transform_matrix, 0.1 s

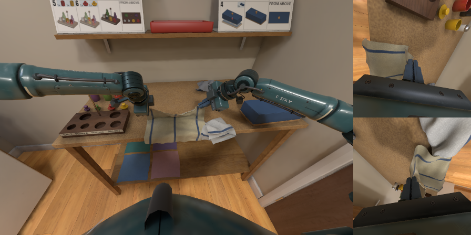R 548 -168 157, 47 47 -75, -85 1 -53, 2. L 555 85 146, 55 -1 -84, 84 -1 55, 2. Base. Head -6 41. Camera 113 -8 476, 75 -7 -66, -10 -100 0
right matrix: 0.240 -0.850 0.469 0.548 -0.884 0.008 0.468 -0.168 -0.401 -0.527 -0.749 0.157; gripper: 0.002
left matrix: 0.009 0.837 0.548 0.555 1.000 -0.006 -0.007 0.085 -0.003 0.548 -0.837 0.146; gripper: 0.002
base: 0.000 0.000 0.000
head: -0.099 0.722

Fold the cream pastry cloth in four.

right matrix: 0.264 -0.816 0.514 0.537 -0.883 0.010 0.470 -0.168 -0.388 -0.578 -0.718 0.152; gripper: 0.000
left matrix: -0.008 0.791 0.612 0.548 1.000 0.007 0.003 0.089 -0.002 0.612 -0.791 0.143; gripper: 0.000
head: -0.096 0.722
